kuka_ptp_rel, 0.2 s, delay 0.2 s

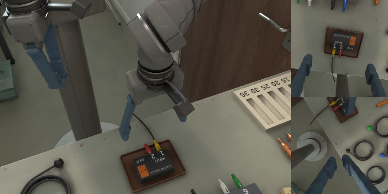R joints 100 31 -72 98 -132 138 135, 504 -113 268, 6 5 -100, 89 -46 3, 14. L joints 97 11 -87 61 -127 123 1, 624 44 153, -5 1 -100, -14 -99 -1, 124. Camera 967 -157 666, -60 32 -73, 48 88 -1

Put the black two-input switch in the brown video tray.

END
